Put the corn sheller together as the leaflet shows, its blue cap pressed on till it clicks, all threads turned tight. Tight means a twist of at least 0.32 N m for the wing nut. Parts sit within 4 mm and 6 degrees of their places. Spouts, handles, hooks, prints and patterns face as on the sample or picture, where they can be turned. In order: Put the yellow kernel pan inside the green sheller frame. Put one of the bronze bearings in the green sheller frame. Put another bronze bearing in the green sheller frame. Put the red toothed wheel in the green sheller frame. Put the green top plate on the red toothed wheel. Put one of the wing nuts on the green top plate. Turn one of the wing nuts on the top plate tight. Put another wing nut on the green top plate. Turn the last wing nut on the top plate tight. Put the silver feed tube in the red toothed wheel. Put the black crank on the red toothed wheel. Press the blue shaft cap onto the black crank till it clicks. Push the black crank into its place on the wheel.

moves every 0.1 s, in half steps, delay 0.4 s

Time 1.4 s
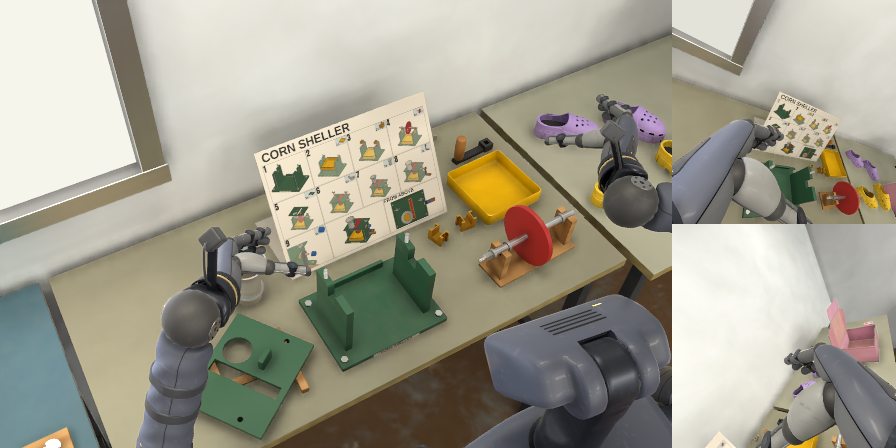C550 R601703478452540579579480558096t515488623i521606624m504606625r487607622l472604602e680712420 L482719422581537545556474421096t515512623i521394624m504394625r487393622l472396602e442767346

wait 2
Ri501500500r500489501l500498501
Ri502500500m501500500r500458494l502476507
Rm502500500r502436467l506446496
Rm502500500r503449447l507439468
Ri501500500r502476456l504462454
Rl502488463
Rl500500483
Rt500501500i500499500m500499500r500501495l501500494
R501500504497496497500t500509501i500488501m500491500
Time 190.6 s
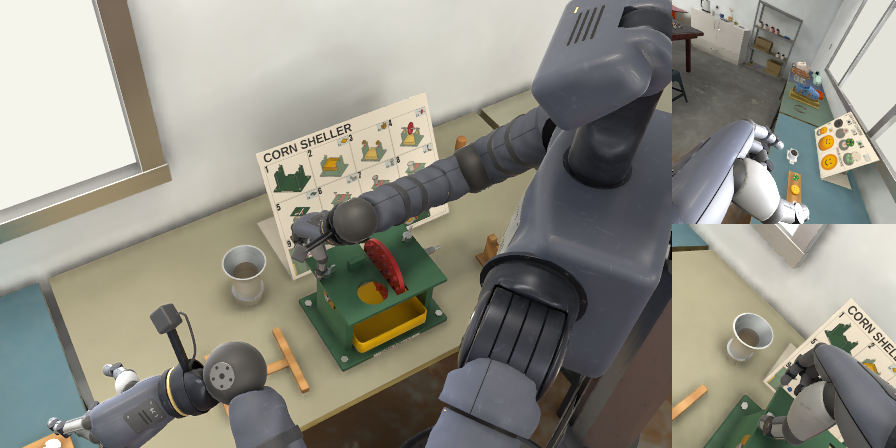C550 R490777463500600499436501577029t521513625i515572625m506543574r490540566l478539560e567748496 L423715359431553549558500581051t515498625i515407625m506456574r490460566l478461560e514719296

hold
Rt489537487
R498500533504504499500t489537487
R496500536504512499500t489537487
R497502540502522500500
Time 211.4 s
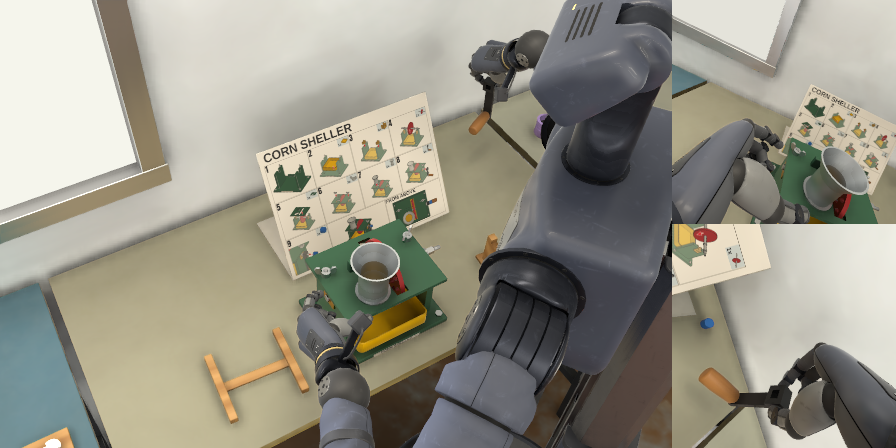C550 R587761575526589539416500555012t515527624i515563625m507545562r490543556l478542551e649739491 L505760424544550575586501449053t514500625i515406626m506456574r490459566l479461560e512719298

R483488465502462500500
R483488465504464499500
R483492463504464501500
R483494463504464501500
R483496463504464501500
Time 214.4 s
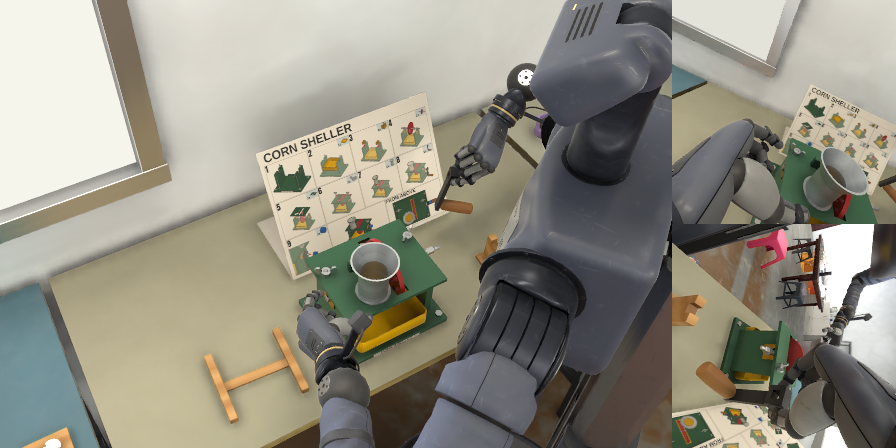C550 R562765506433574502498500400012t515527624i515563625m507545562r490543556l478542551e661724493 L505759424544550575586501449053t514500625i515406626m506456574r490459566l479461560e511719298

R501542454499464504500
R503556460499468502500
R502564467499474502500
R501552477500482502500
R501532487500490500500
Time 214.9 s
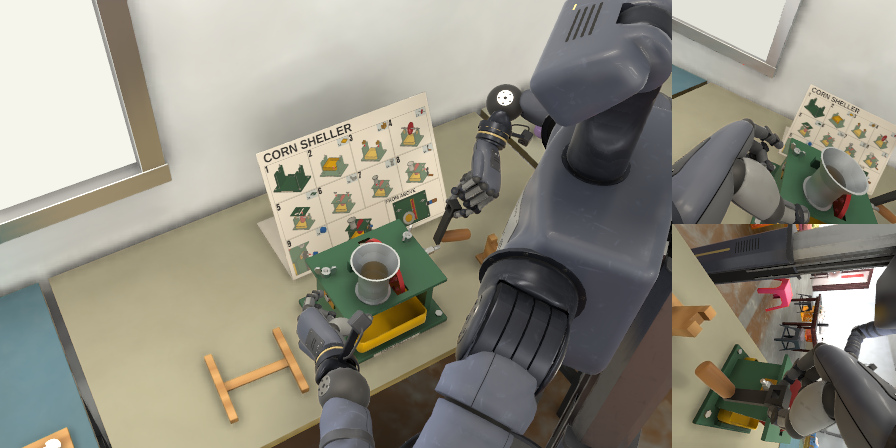C550 R562774492434572478532500405012t515527624i515563625m507545562r490543556l478542551e656726499 L505759424544550575586501449053t514500625i515406626m506456574r490459566l479461560e511719298

R502514493500496500500
hold
hold
hold
R496496499507500496500t501520494i503482493m500500501r500500501l500500501
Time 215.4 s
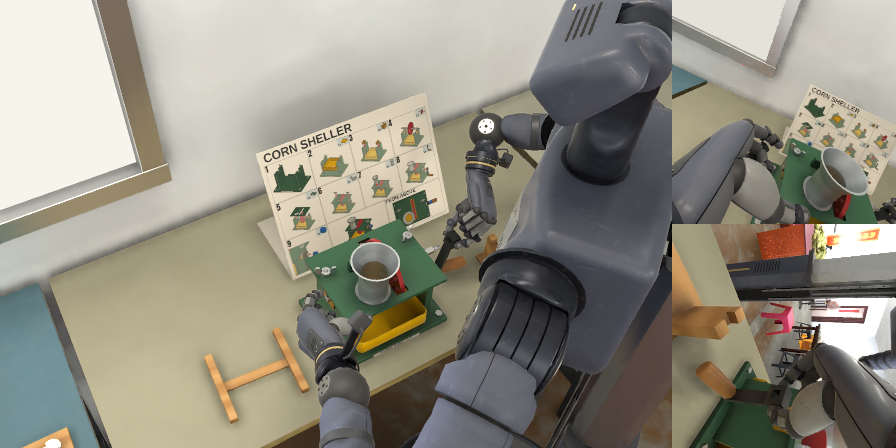C550 R562787484438570465549500413012t516527624i515563625m507545562r490543556l478542551e650731501 L505759424544550575586501449053t514500625i515406626m506456574r490459566l479461560e511719298

R492496494517502492500t502527490i505475489
R489494488524504490500i505474489
R486494487528504489500t502529489i505473489r499501499
R487494489527504491500l500500499
R492494492521502493500
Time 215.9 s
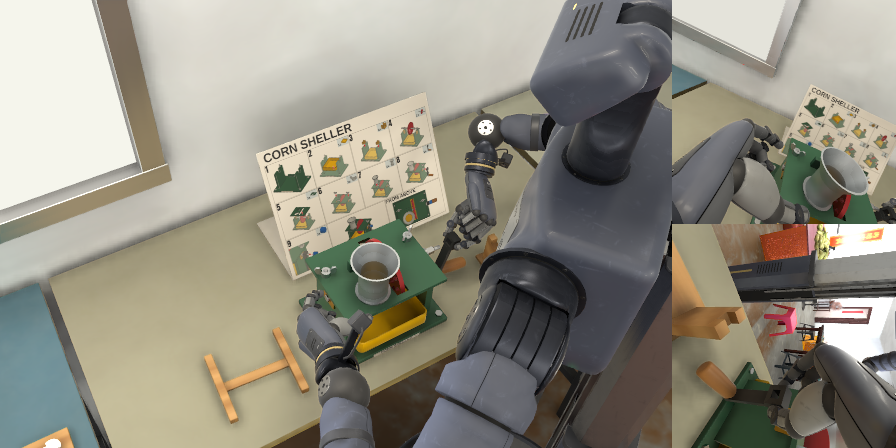C550 R562787484439573468549503413011t516527624i515562625m507545563r490543556l478542551e650731502 L505759424544550575586501449053t514500625i515406626m506456574r490459566l479461560e511719298

R497496497511502495500
L500500500
hold
hold
hold
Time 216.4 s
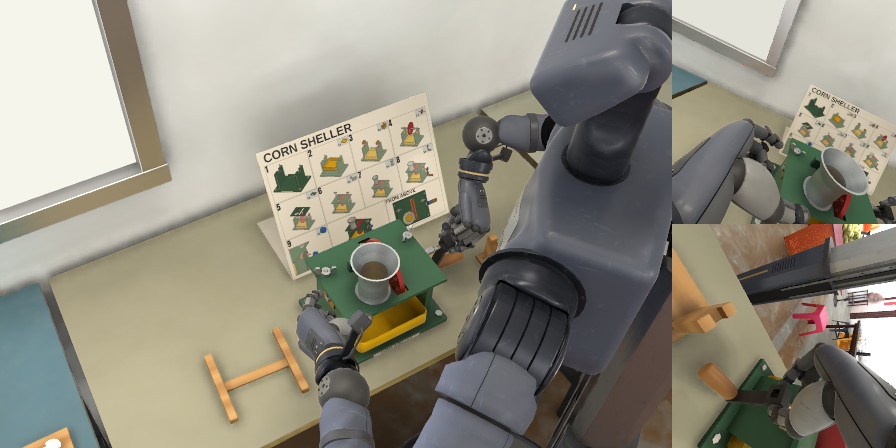C550 R559786482445583488547518414010t516529624i516563625m507545563r489543556l478542551e648730505 L505759424544550575586501449053t514500625i515406626m506456574r490459566l479461560e511719298

R495498497503498495500
R492498494506496490500
R488498493504496491500
R486498493
R486498493
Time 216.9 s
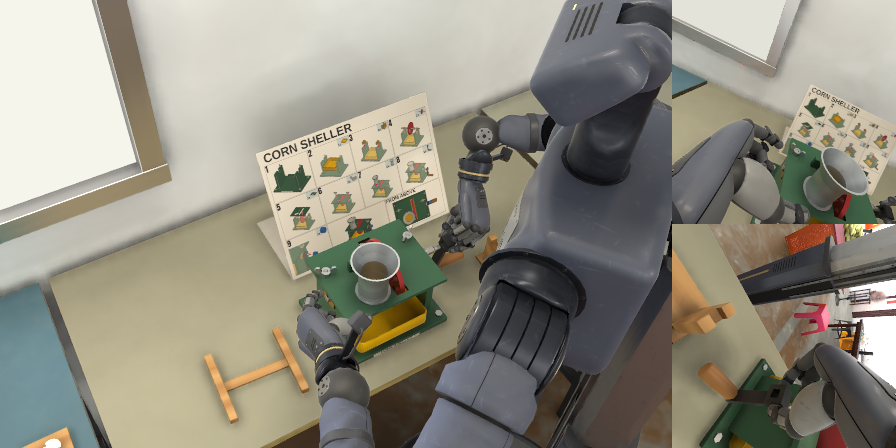C550 R559786482446583488547518413010t516529624i516563625m507545563r489543556l478542551e648730505 L505759424544550575586501449053t514500625i515406626m506456574r490459566l479461560e511719298

R485498491
R485498489
R481498488
R481498488
R479498489
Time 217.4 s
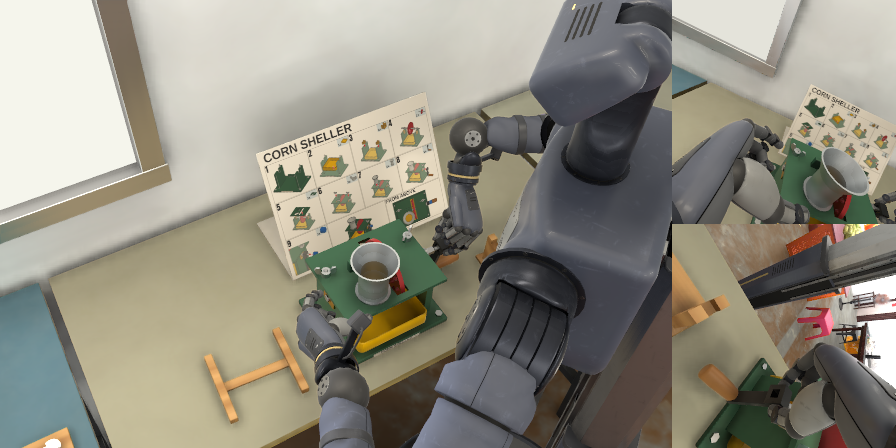C550 R556786480450586489550518415010t516529624i516563625m507545563r489543556l478542551e642733507 L505759424544550575586501449053t514500625i515406626m506456574r490459566l479461560e511719298

R481498488
R485498491t501527490i505472488
R492498494
hold
hold
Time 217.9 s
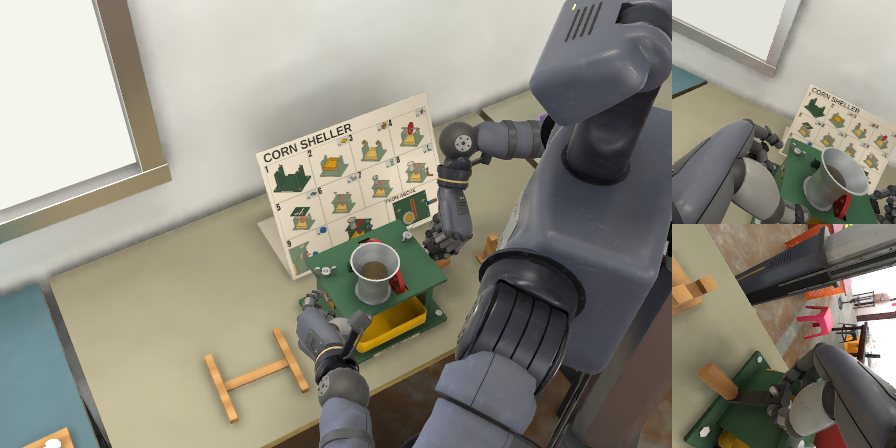C550 R550786477450586489549518415010t516529624i516563625m507545563r489543556l478542551e637737507 L505759424544550575586501449053t514500625i515406626m506456574r490459566l479461560e511719298

hold
R494496499493500498500
R494496501486500493500
R492498502478500487500
R492498502473500484500
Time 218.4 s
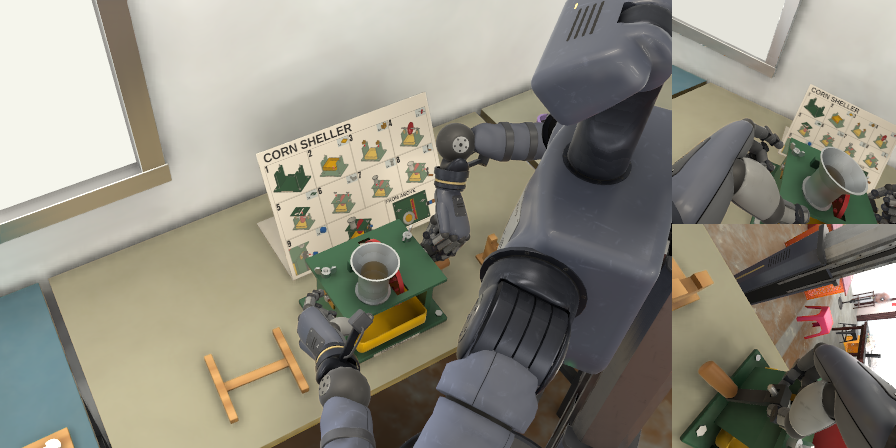C550 R550786476451586489550517415010t517528624i515563625m507545563r489543556l478542551e635739506 L505759424544551575586501449053t514500625i515406626m506456574r490459566l479461560e511719298

R492496502476500487500t499527490
R492496502481500490500
hold
hold
R495498497498502500500
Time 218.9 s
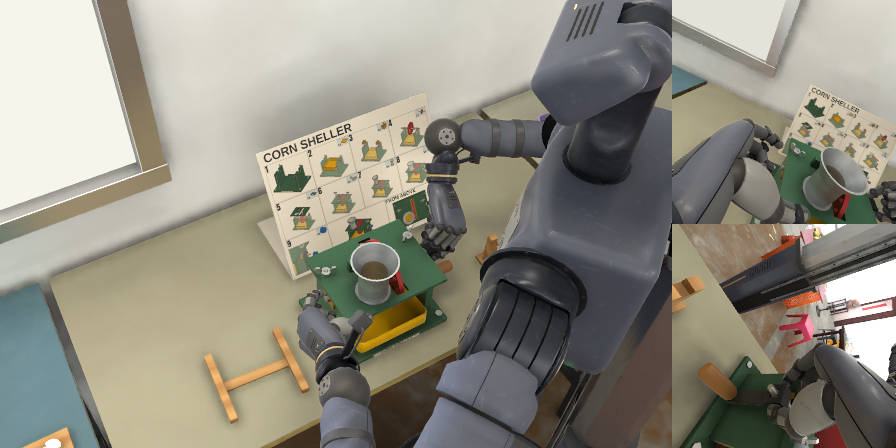C550 R549786477460588474551498414010t517528624i515563625m507545563r489543556l478542551e631740508 L505759424543550575586501449053t514500625i515406626m506456574r490459566l479461560e511719298

hold
Rt499521493i504478492
Rt499507498i501492498
Rt500499500i500501500
Rt500498500i499502500
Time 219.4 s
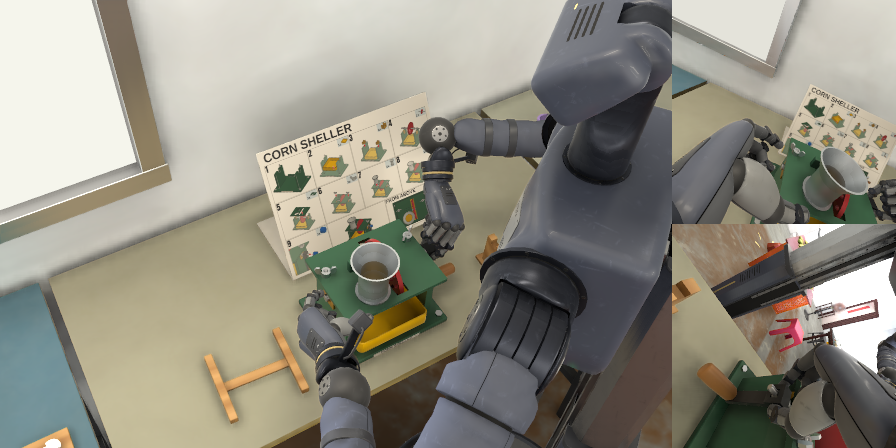C550 R549786477463587468550490414010t516528624i515563625m507545563r489543556l478542551e629741508 L505759424543550575586501449053t514500625i515406626m506456574r490459566l479461560e511719298

Rt500497500i500503500
R498500499t500496500i500503500
Rt499489500i500511500m500499505r500498504l501498503
Rt499492500m500500506r500499503l500499503
Rt499495500m500500506r500498507l501498506
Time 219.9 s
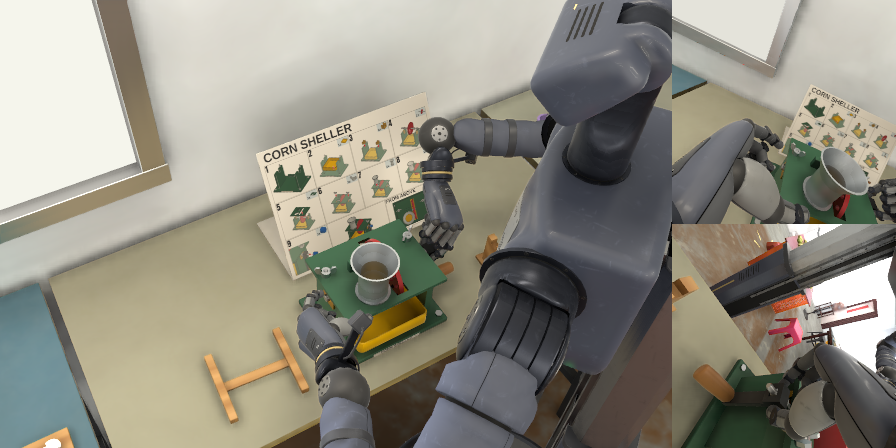C550 R549786477462587468550490414014t517526624i515565626m507545563r489543556l478542551e628741508 L505759424543550575586501449053t514500625i515406626m506456574r490459566l479461560e511719298

Rt499499500m500500506r500500504l500500504
Rr500499503l501500502
Rm500499504r500500502l500500502
hold
Rr500500502
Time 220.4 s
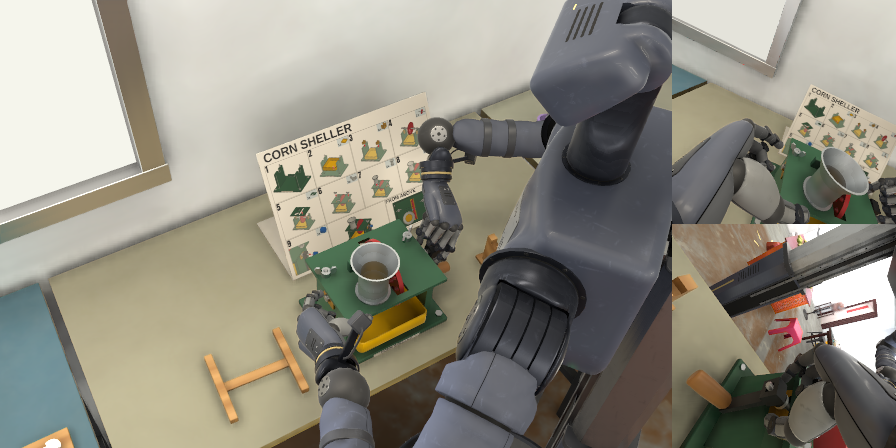C550 R548786477462587468550490414029t516517624i515576626m507545569r490541561l478540555e628741508 L505759424544550575586501449053t514500625i515406626m506456574r490459566l479461560e511719298

Rr500500502l501500501
hold
Rr500499501
R502500501502500501500i500498500r500499501l501499501
R513504503514500507500t500505500i500494499m500500499r500499500
R524506504524500513500t500502500i500498500m499500500r500500501
R517502504517500510500t500506499i500494499m500500499r500500499
Rt500499500i500502500m500500501r501500500
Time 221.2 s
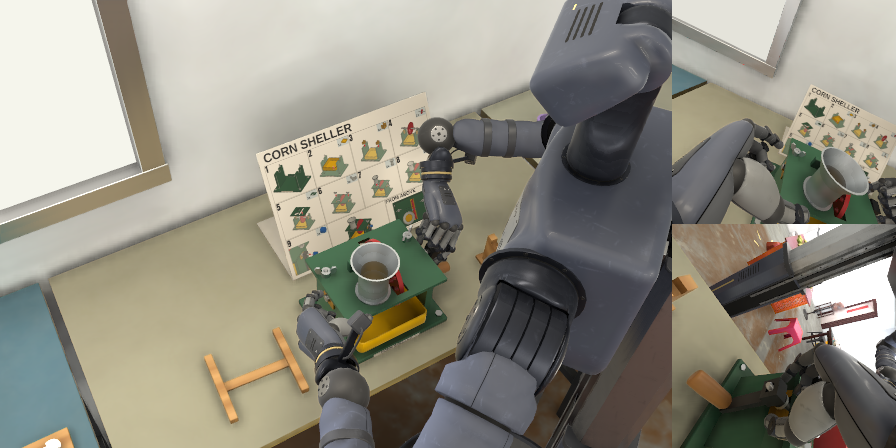C550 R548786477462587468550490414028t515517624i515577626m507544574r490541565l479540559e628741508 L505759424544550575586501449053t514500625i515406626m506456574r490459566l479461560e511719298

Rt500499500
R498502500500500500500t500502500i500497500
Rt500511500i500489500r499500500
Rr499500500
Rt500502500i500498500
